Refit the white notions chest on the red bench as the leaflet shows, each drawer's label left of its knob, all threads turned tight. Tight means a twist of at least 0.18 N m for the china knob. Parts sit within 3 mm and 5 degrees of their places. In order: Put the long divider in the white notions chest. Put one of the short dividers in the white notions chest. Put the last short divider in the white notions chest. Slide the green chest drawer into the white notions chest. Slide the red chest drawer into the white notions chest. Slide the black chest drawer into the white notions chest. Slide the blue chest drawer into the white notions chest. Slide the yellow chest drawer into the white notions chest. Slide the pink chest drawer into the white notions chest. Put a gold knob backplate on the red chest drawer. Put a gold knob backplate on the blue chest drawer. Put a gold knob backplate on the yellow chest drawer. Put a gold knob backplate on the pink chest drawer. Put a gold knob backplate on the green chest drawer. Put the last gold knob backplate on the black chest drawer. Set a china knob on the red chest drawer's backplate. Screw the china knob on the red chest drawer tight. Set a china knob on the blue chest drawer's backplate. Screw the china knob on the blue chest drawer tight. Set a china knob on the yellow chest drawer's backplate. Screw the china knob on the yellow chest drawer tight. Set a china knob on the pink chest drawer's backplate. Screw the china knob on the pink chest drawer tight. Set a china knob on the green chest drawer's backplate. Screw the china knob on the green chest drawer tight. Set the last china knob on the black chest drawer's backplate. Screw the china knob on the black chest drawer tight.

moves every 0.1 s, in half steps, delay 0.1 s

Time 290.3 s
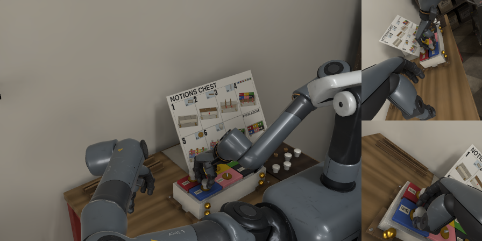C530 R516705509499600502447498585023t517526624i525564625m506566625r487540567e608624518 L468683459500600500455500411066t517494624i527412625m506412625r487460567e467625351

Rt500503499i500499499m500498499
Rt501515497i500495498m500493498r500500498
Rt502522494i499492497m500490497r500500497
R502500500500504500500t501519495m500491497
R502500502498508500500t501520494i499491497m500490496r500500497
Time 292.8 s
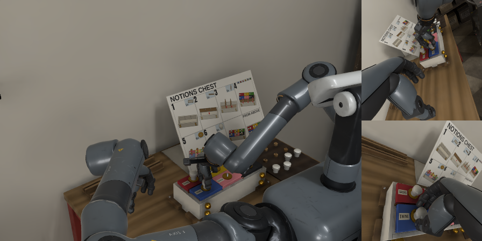C530 R515705509500600502491498600026t511525622i525564624m506569625r487542557e596624515 L468683459500600500455500411066t517494624i527412625m506412625r487460567e467625351

Rt505499501r500499505
R502486502t503496501i501506501m500504500r500499506
R506456504500496500500t502497500
R522446515500488500500t501497500r500500503
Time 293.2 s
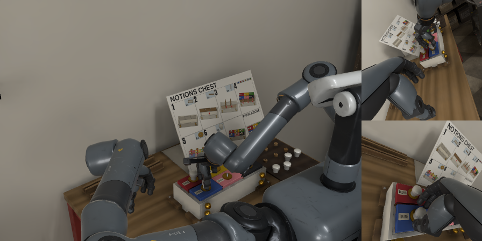C530 R515704509499600502491498600034t515521623i526572625m506572625r487540563e596624515 L468683459500600500455500411066t517494624i527412625m506412625r487460567e467625351

R551462536500476500500m500501500
R572482550500464500500e626488508
R584494557500460500500e642496498
R582498555500460500500e640506486
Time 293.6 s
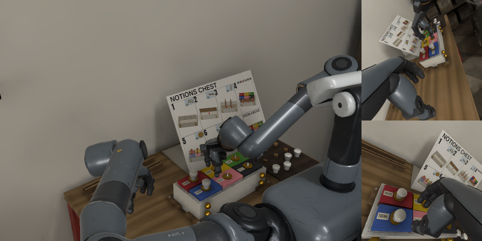C530 R525696516500600502473498596040t516518623i526575625m506575625r487540566e615620516 L468683459500600500455500411066t517494624i527412625m506412625r487460567e467625351

R580500555498460500500 L500500500
R580500555498460500500
R580498557500458500500
R582498557500460500500
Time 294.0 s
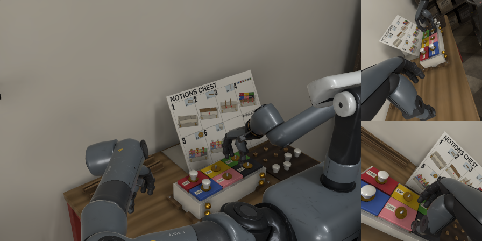C530 R544696527499600501445499584040t516518623i526575625m506575625r487540566e645622510 L468683459500600500455500411066t517494624i527412625m506412625r487460567e467625351

R582498557500460500500
R580500557502458500500
R578500556502458498500
R580500557500458498500
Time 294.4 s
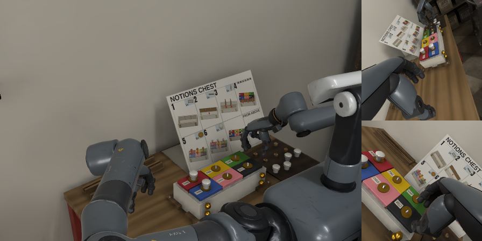C530 R563696539499600501422499563040t516518623i526575625m506575625r487540566e665625497 L468683459500600500455500411066t517494624i527412625m506412625r487460567e467625351

R580498557500458498500
R576508552500460498500
R565532544500466500500
R545556531500474500500
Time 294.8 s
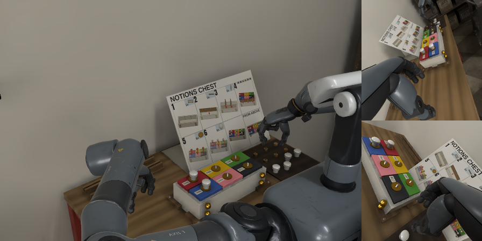C530 R581696551500600501407499537040t516518623i526575625m506575625r487540566e671626490 L468683459500600500455500411066t517494624i527412625m506412625r487460567e467625351

R520576515
R504582502
R500566498500500500500e481500521
R500542498
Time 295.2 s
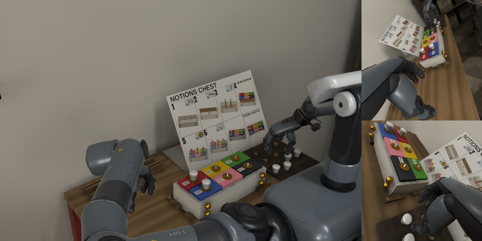C530 R587711555500600501403500526040t516518623i526575625m506575625r487540566e668627494 L468683459500600500455500411066t517494624i527412625m506412625r487460567e467625351

R500518498
hold
hold
hold
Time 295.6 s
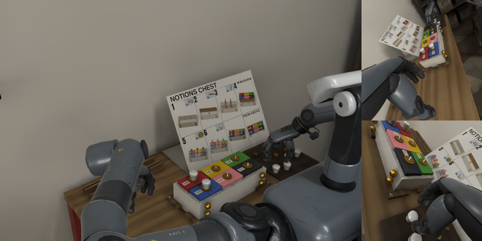C530 R587717555500600502403499526040t516518623i526575625m506575625r487540566e667627496 L468683459500600500455500411066t517494624i527412625m506412625r487460567e467625351

R500520502
R500540502
R500546502
R500540502
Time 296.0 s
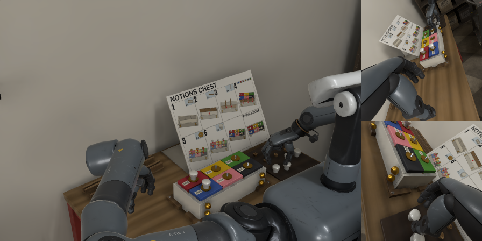C530 R587721555500600502403500526040t516518623i526575625m506575625r487540566e665628498 L468683459500600500455500411066t517494624i527412625m506412625r487460567e467625351

R500524500
hold
hold
hold
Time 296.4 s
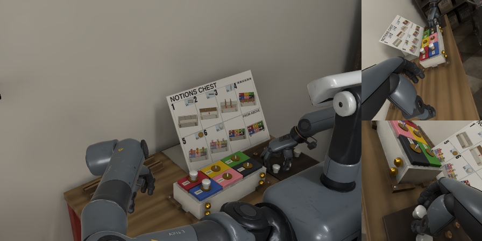C530 R587727555500600502403500525040t516518623i526575625m506575625r487540566e663629501 L468683459500600500455500411066t517494624i527412625m506412625r487460567e467625351

Rt500503500i500496500m500497500
Rt500505500i499494500m500495500
Rt500505500i499493500m500495500
Rt500504500i499493500m500495500
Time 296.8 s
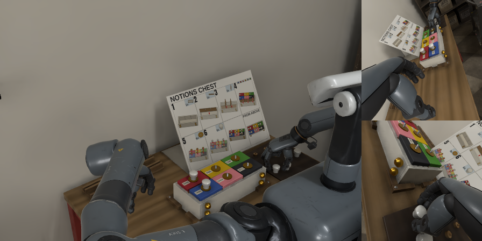C530 R587727555500600502403500525033t516522623i526571625m506572625r487540566e663629500 L468683459500600500455500411066t517494624i527412625m506412625r487460567e467625351

Rt500504500i499493500m500495500
Rt500504500i499493499m500495500
Rt500504500i499493499m500495500
Rt500499500i500498500m500495500
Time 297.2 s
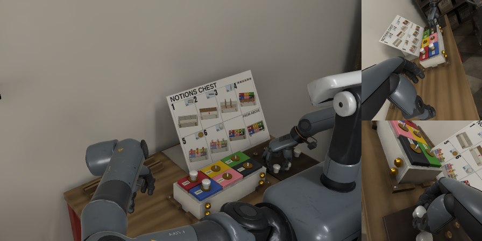C530 R587727555500600502403500525023t516525624i525564625m506566625r487540566e663629500 L468683459500600500455500411066t517494624i527412625m506412625r487460567e467625351

Rm500495500
Rt501503499i500497499m500499499
Rt501509499i500496499m500499499r500500499
Ri500496499r500500497
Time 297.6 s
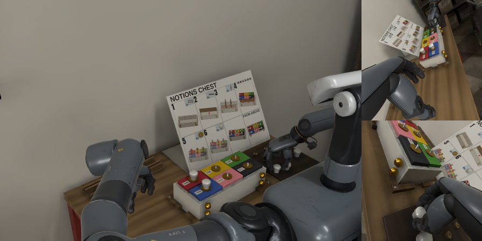C530 R587727555500600502403500525022t516524624i525562625m506563625r487540566e663629500 L468683459500600500455500411066t517494624i527412625m506412625r487460567e467625351

hold
Ri500495499m500498499r500500497
Rr500500497
Rm500497499r500500497
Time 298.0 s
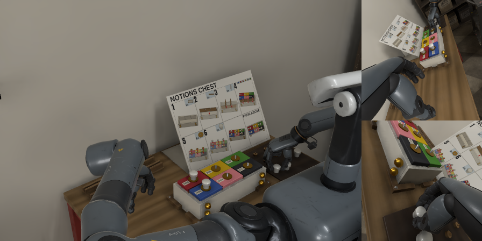C530 R587727555500600502403500525021t516526624i525563625m506563625r487540563e663629500 L468683459500600500455500411066t517494624i527412625m506412625r487460567e467625351

Rt501507498
R500496500r500501498
R500476502t501508498
R500454502r500501498
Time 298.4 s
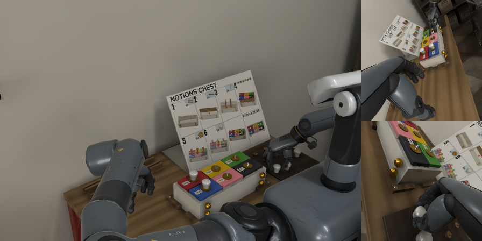C530 R587726555500600502403500525021t516526624i525562625m506563625r487541560e663629500 L468683459500600500455500411066t517494624i527412625m506412625r487460567e467625351

R500432500i500495498r500501498
R502418500
R502416500500500498500r500501499
R500418500t501509498i500494498
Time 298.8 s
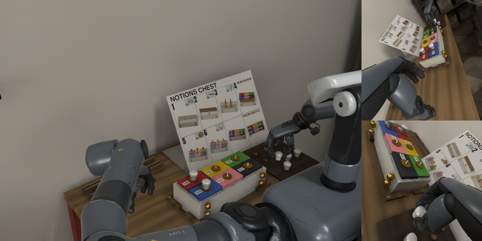C530 R587711555500600502403499526021t516526624i525562625m506563625r487542558e668627495 L468683459500600500455500411066t517494624i527412625m506412625r487460567e467625351

R498416500500498500500m500497499r500501499
R492418498500492500500
R466440487500474498500
R437468478498454498500e455476541
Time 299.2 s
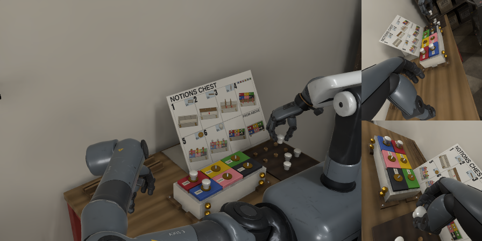C530 R586693555500600502402500521021t516526623i525562625m506563625r486543557e671626491 L469683459500600500455500411066t517494624i527412625m506412625r487460567e467625351

R421490473498442500500 L498500500
R417496471500438500500
R421502470498440500500
R425500470498440500500 L502500500
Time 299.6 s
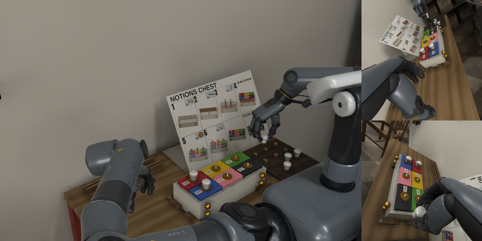C530 R568690549501600502403501478021t516526623i525562625m506563625r486543557e658621501 L468683459500600500455500411066t517494624i527412625m506412625r487460567e467625351

R423500470500440500500
R421500470500440502500e407502543
R421502470498440502500e401506537
R421500471500442500500e397512531
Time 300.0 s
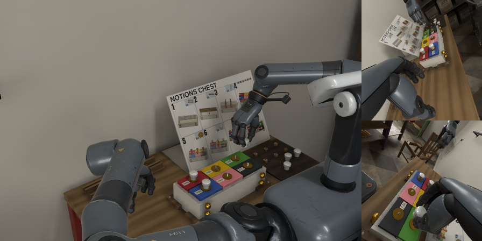C530 R551690543500600501423501436021t516526623i525562625m506563625r486543557e639621512 L468683459500600500455500411066t517494624i527412625m506412625r487460567e467625351

R421500471500440500500
R423502472500442500500e397536521
R433524474500450500500
R449544480500460502500
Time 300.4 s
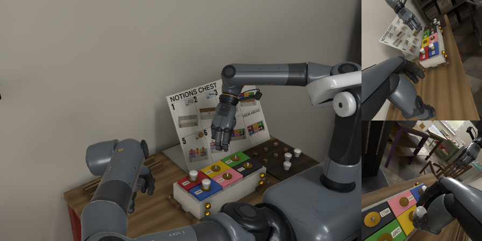C530 R533691537500600501458501409021t516526623i525562625m506563625r486543557e616626518 L468683459500600500455500411066t517494624i527412625m506412625r487460567e467625351

R470550489500476502500
R490546496
R502528500
hold
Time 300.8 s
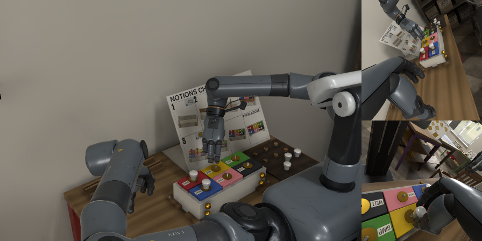C530 R528702535500600501472501404021t516526623i525562625m506563625r486543557e605634520 L468683459500600500455500411066t517494624i527412625m506412625r487460567e467625351

hold
hold
hold
hold
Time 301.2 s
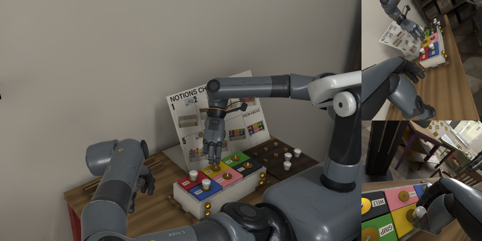C530 R528702536500600501472501404021t516526623i525562625m506563625r486543557e605634520 L468683459500600500455500411066t517494624i527412625m506412625r487460567e467625351

R500500496
R502502494502500502500
R502502496
R502502498
R502506500
